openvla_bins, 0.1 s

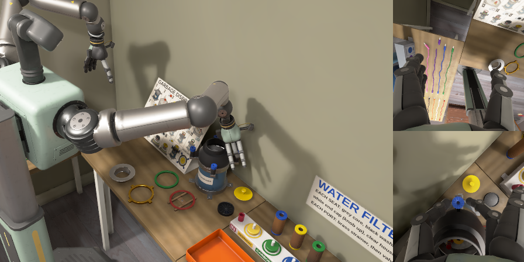R 172 87 1567, 31 75 58, -2 62 -79, 30, tips 0 -25 145, 23 101 131, 0 23 147, -23 101 131. L -440 -261 1706, -7 80 60, 76 43 -48, 126, tips 0 76 145, 23 -74 147, 0 -74 147, -23 -74 147. Base. Camera 1201, 7 -79 -60

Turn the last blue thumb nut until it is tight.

132 127 129 128 128 127 59 128 128 128 128 128 128 128 128 128 128 128 128 128 128 128 128 128 128 255 128 128 128 128 128 128 128 128 128 128 128 128 128 128 128
